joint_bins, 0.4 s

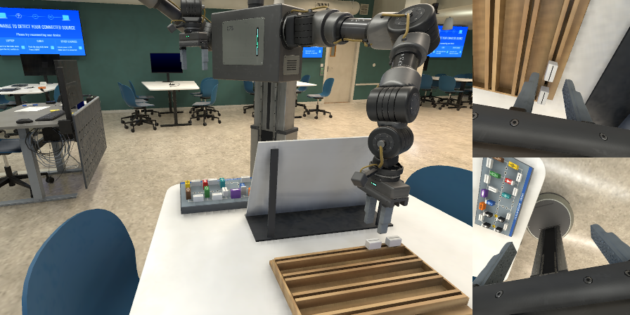R joints 119 14 -80 143 -76 30 -134, 300 -99 455, 0 0 -100, 0 -100 0, 110. L joints 81 72 -125 77 -47 6 -116, 384 644 104, 0 0 -100, -56 -83 0, 36. Torso joints 836. Base. Camera 1064 794 479, -71 -63 -32, -66 75 0

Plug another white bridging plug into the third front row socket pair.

129 128 129 129 128 129 129 255 114 127 138 123 131 128 119 83 128 128 128 128
